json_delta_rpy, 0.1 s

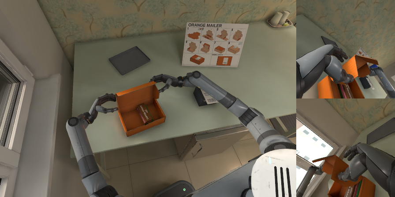R 658 -32 1176, -26 96 -8, 97 26 -2, 55, tips 16 11 123, 27 83 124, 6 83 125, -16 82 121. L 652 211 1176, -23 -97 -8, -97 23 0, 58, tips 17 -8 124, 27 -82 124, 6 -83 125, -16 -83 121. Base. Camera 155 260 1938, 49 -24 -84, -42 -91 2

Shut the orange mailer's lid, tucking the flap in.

{"right": {"position": {"x": -1.5, "y": 3.3, "z": 0.3}, "rotation": {"roll": 1.4, "pitch": 0.2, "yaw": 0.9}, "grip": 0.48, "thumb": {"thumb_x": 0.5, "thumb_y": 4.4, "thumb_z": 0.0}, "index": {"index_x": 0.0, "index_y": -1.2, "index_z": 0.0}, "ring": {"ring_x": 0.0, "ring_y": -1.7, "ring_z": 0.0}}, "left": {"position": {"x": -1.5, "y": -3.1, "z": 0.0}, "rotation": {"roll": -1.3, "pitch": 0.3, "yaw": -0.9}, "grip": 0.49, "thumb": {"thumb_x": -0.2, "thumb_y": -3.9, "thumb_z": 0.2}, "index": {"index_x": 0.0, "index_y": 1.0, "index_z": 0.0}, "ring": {"ring_x": 0.5, "ring_y": 1.5, "ring_z": 0.0}}}
